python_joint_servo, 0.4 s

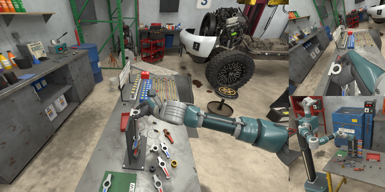R joints 85 44 -91 109 44 -36 112, 600 41 1114, 10 77 -62, 99 -12 1, 20, tips 14 23 124, 15 71 125, 6 45 63, -10 43 56, -22 41 51. Torso joints 766. Base. Camera 144 -2 1508, 84 0 -55, 0 -100 0
arm.servo_j([1.483, 0.762, -1.590, 1.896, 0.767, -0.635, 1.962])
arm.gripper.move(0.020)
arm.move_thumb(0.014, 0.023, 0.124)
arm.move_index(0.015, 0.071, 0.125)
arm.move_middle(0.006, 0.045, 0.063)
arm.move_ring(-0.010, 0.043, 0.056)
arm.move_little(-0.022, 0.041, 0.051)
torso.move(0.766)
base.move(0.000, 0.000, 0.000)

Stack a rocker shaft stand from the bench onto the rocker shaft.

arm.servo_j([1.351, 0.749, -1.573, 1.865, 0.622, -0.595, 2.002])
arm.gripper.move(0.004)
arm.move_thumb(0.017, 0.045, 0.118)
arm.move_index(0.018, 0.048, 0.118)
arm.move_little(-0.021, 0.041, 0.051)
torso.move(0.765)
